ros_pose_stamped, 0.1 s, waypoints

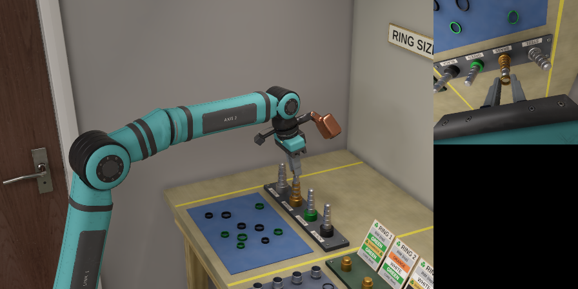R 807 178 131, 21 1 -98, -3 100 0, 21. Camera 71 -1310 999, 29 86 -43, 94 -33 -4
pose: {position: {x: 0.8069, y: 0.1775, z: 0.1315}, orientation: {x: -0.017, y: 0.994, z: 0.001, w: 0.105}}
gripper: {position: 0.0210}

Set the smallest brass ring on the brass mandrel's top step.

pose: {position: {x: 0.8061, y: 0.1781, z: 0.1075}, orientation: {x: -0.018, y: 0.994, z: 0.002, w: 0.106}}
gripper: {position: 0.0112}
